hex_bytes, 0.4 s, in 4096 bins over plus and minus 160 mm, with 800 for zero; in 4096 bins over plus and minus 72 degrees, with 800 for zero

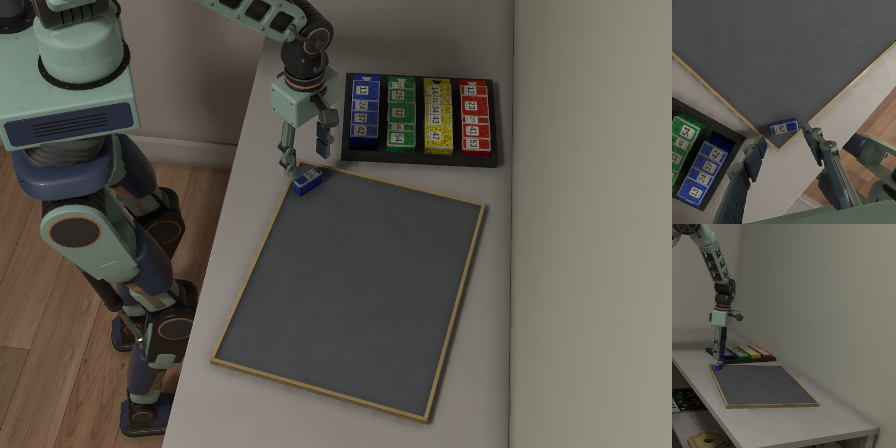R -30 1206 1084, 1 100 0, -73 0 -69, 62. Base. Camera 1288, 1 79 62, 100 -2 0

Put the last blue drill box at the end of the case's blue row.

80481983880180182B8C6800800800
